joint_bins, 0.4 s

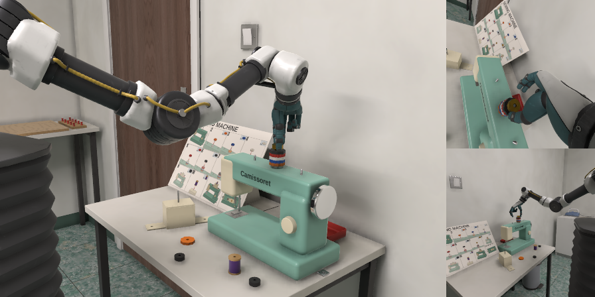R joints 49 32 64 45 -86 -34, 600 -448 298, 0 0 -100, 92 40 0, 57, tips 17 7 125, 24 80 125, 7 79 125, -10 40 66, -21 39 60. Torso joints 400. Base. Camera -428 -880 559, 84 49 -24, 51 -86 1

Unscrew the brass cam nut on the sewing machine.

143 120 106 118 133 120 119 127 131 127 128 128 128 128 128 128 128 128 128 128 128 128 128 128 128 128
